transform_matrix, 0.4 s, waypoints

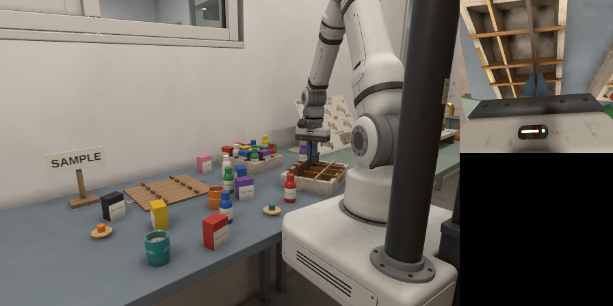R 432 -179 68, -1 0 -100, 91 42 0, 4. Base. Camera -288 583 368, 83 -49 -25, -51 -86 -3
matrix: -0.424 0.905 -0.005 0.432 0.905 0.424 0.002 -0.179 0.004 -0.004 -1.000 0.068; gripper: 0.004
base: 0.000 0.000 0.000

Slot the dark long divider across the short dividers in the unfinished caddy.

matrix: -0.426 0.905 -0.004 0.432 0.905 0.426 -0.001 -0.178 0.001 -0.004 -1.000 0.058; gripper: 0.000
base: 0.001 0.000 0.000
